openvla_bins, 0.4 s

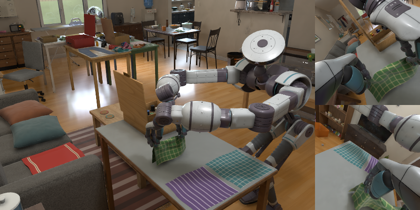R 131 164 1591, 3 92 40, 58 31 -75, 0, tips 22 53 151, 29 71 154, 6 69 153. L -12 207 1496, 2 92 38, 58 30 -76, 0, tips 21 -53 151, 30 -70 154, 6 -68 152. Base. Camera 915, -3 -92 -40

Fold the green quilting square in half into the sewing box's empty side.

156 109 165 128 128 128 0 128 128 128 128 128 128 128 128 128 156 110 164 128 128 128 0 128 128 128 128 128 128 128 128 128 128 128 128
